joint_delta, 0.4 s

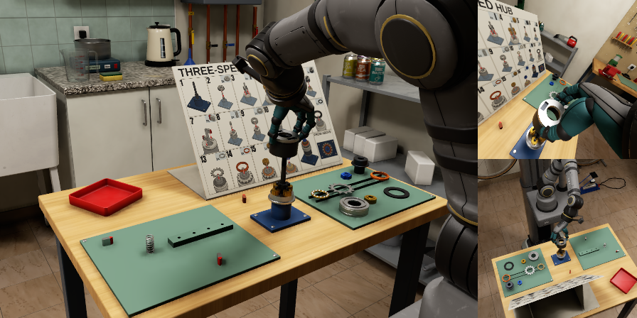R joints -85 26 -91 109 -13 51 100, 483 -58 168, 34 1 -94, 2 -100 0, 46, tips 12 9 105, 20 68 105, 5 68 105. Torso joints 530. Base. Camera -116 465 422, 77 -54 -36, -56 -83 3

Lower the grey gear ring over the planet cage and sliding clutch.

R573551587561530408536485t501521497i499489499m500489498 B500500500
